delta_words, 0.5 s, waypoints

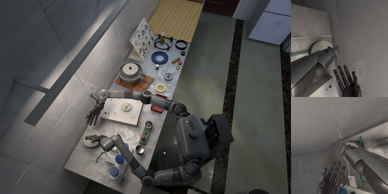R -389 1202 537, 3 0 -100, -55 83 -2, 28, tips 58 103 74, 33 143 97, 6 153 102, -22 142 101. L -381 1203 488, -36 2 93, 51 -83 21, 28, tips 57 -103 74, 33 -142 96, 6 -152 101, -21 -141 101. Base. Camera 2293, 0 85 53, 100 0 0

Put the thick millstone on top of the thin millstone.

R left 38 down 95 away 8 tipaway 23 cw 5 tipleft 7 close 1t500500500i500500500m500500500r500502497 L left 31 down 104 near 18 tipnear 29 ccw 9 tipright 4 open 1t500500500i500500500m500499499r500497496 B500500500
